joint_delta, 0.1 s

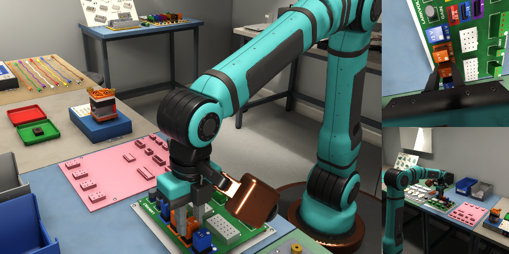R joints -24 7 101 0 72 -82, 663 263 45, 0 0 -100, -96 -26 0, 27. Camera 838 751 512, -30 -84 -45, -94 34 0

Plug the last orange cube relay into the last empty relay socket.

R500500499500502500511
